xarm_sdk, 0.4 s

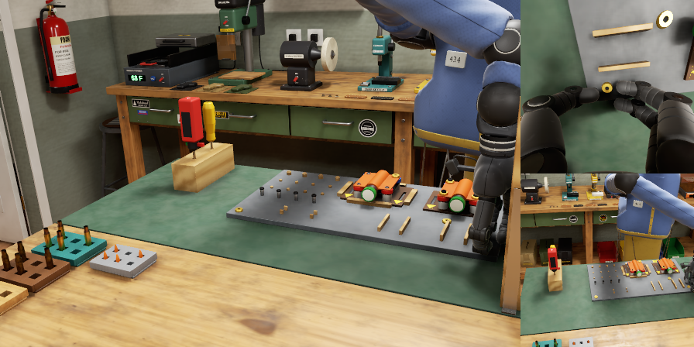R 619 327 17, 0 0 -100, -98 -21 0, 24, tips 0 -24 158, 15 23 160, -15 22 160. Camera 1516 794 515, -59 -74 -34, -77 64 -6
arm.set_servo_cartesian([618.9, 327.2, 16.7, -180.0, -0.2, -77.6])
arm.set_gripper_position(135)
arm.move_thumb(0.0, -24.2, 158.2)
arm.move_index(15.2, 22.7, 160.4)
arm.move_middle(-15.2, 22.2, 160.4)

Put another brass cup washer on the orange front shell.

arm.set_servo_cartesian([619.0, 327.0, 15.5, -179.9, -0.1, -77.6])
arm.set_gripper_position(80)
arm.move_thumb(0.0, -19.2, 159.3)
arm.move_index(15.2, 17.7, 160.4)
arm.move_middle(-15.2, 17.2, 160.4)
